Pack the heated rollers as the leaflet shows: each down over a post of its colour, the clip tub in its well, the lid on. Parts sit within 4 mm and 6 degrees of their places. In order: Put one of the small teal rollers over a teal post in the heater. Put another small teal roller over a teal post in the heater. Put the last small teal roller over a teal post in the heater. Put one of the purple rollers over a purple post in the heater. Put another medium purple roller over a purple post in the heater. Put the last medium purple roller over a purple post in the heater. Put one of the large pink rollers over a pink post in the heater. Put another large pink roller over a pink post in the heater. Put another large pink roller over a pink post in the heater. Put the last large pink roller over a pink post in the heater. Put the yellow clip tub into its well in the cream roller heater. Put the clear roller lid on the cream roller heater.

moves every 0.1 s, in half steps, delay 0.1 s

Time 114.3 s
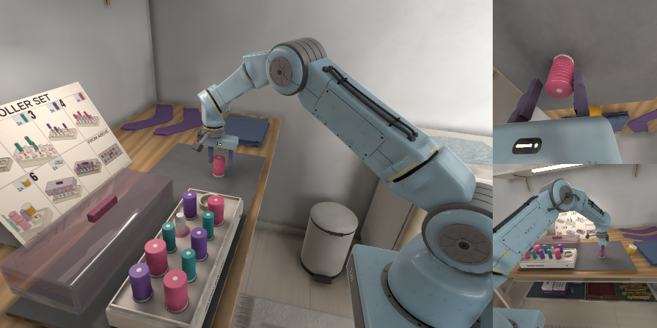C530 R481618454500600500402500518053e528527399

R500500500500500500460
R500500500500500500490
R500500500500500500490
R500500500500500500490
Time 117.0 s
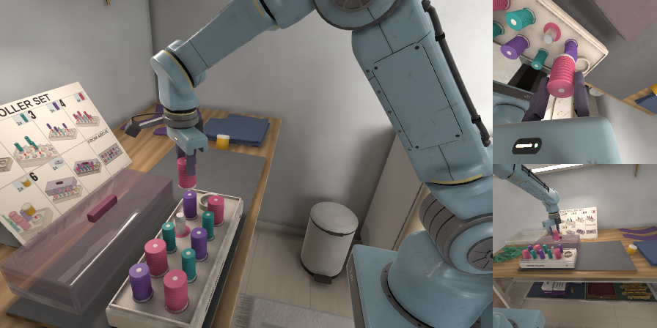C530 R471581386499600501441499581037e533491347

R494544460500512500500
R497548482500506500500
R500530494
R500516500
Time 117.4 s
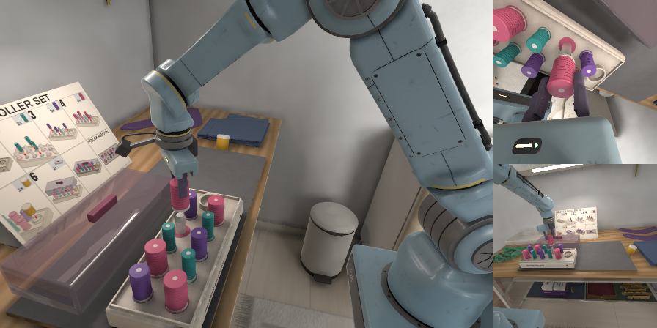C530 R470588375500600500451500587037e531493342

hold
hold
hold
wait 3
R498508500502500500500
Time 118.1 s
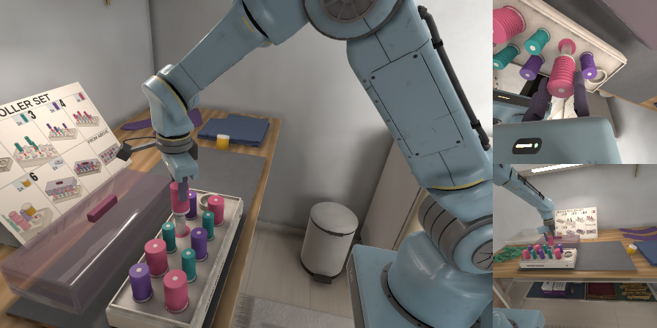C530 R470590375500600500451500587037e530493342

R496518498
R496522498502500502500
R498522500
R500530500
